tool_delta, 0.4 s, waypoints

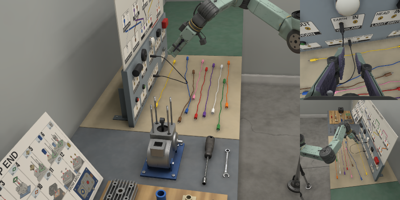R 62 615 1447, -59 77 23, 39 2 92, 24. Base. Camera 812, -4 52 86, 100 8 0

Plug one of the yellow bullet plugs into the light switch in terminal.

R482583521474475551510 B500500500
